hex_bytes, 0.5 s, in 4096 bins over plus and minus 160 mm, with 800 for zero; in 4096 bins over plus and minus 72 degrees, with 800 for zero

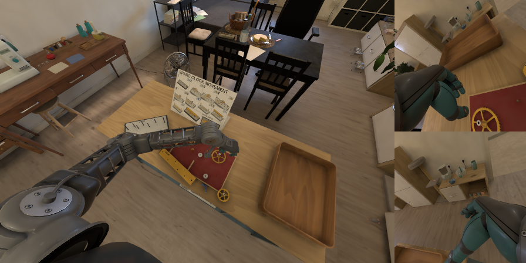R 503 494 -317, 26 57 78, 83 29 -49, 96, tips 15 -12 123, 21 106 124, 4 106 125, -13 107 122. L 155 644 264, 2 99 14, -99 1 14, 27, tips 15 -26 124, 24 -68 125, 6 -68 125, -10 -40 66. Base. Head 36 59. Camera 787, 0 85 52, 100 0 0

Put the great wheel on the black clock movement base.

8008008008008008000008008008008008008008008008008008008008367FD99A8526F593AB75800800800800800800800800800800800800800800800800800
